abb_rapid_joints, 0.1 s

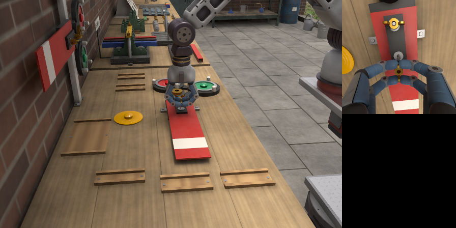R joints -7 44 89 0 47 -168, 904 75 59, -1 0 -100, -99 10 1, 0, tips 18 -8 130, 18 7 130, -18 7 130, -18 -8 130. Torso joints 404. Base. Camera 1018 1017 522, -7 -88 -47, -100 9 -1
MoveAbsJ [-6.8,44.4,88.8,0.4,47.2,-167.7], vmax, fine, tool0;
g_MoveTo 0.0;
Set_thumb [18.4,-8.3,130.1];
Set_index [18.4,7.0,129.9];
Set_middle [-18.4,7.5,130.1];
Set_ring [-18.4,-7.8,130.2];
Set_torso [403.8];
Set_base [0.0,0.0,0.0];

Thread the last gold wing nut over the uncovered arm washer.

MoveAbsJ [-6.2,44.4,89.1,0.4,47.0,-168.2], vmax, fine, tool0;
Set_thumb [18.4,-3.4,127.5];
Set_index [18.4,-1.8,124.5];
Set_middle [-18.4,-3.0,123.2];
Set_ring [-18.4,2.7,123.1];
Set_base [0.2,0.0,0.0];
